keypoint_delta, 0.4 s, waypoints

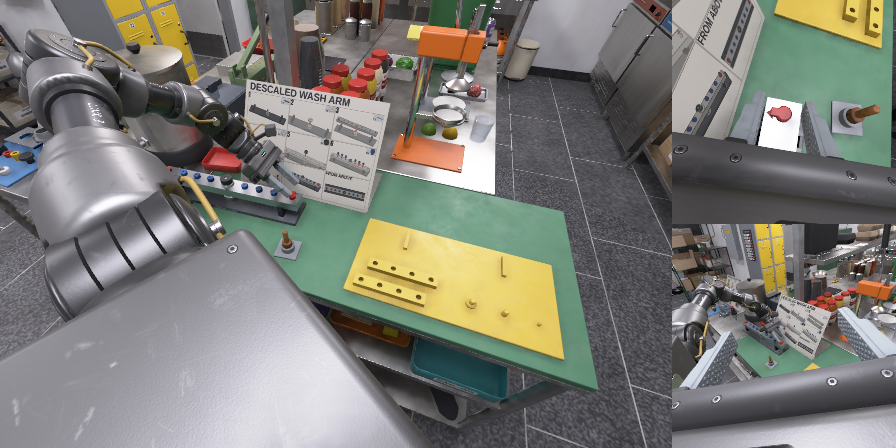R 203 51 108, -47 11 87, 86 -15 48, 110. L -121 529 595, 69 69 -21, -29 0 -96, 40. Base. Head 50 49. Camera 632, 0 75 66, 100 0 0

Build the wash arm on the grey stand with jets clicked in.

R501500499499500499499500499 L482437498518500533493500537 B500500500
